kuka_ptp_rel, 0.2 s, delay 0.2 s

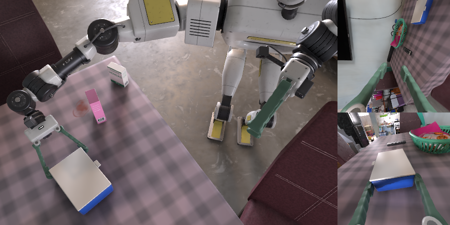R joints -46 118 59 35 6 80 -95, 755 -633 32, 53 74 -42, 81 -58 0, 122. L joints 170 10 -86 99 -64 -23 65, 694 -102 343, 81 -45 -37, -32 18 -93, 42. Torso joints 189. Camera 1040 -232 880, -54 -11 -84, -20 98 0

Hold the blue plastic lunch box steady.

R: PTP_REL {A1 -0.79, A2 -1.47, A3 2.64, A4 2.02, A5 0.36, A6 -0.52, A7 0.13}
R: GRIP(114.0)
L: PTP_REL {A1 0.05, A2 -0.02, A3 0.03, A4 0.04, A5 -0.05, A6 0.00, A7 0.06}
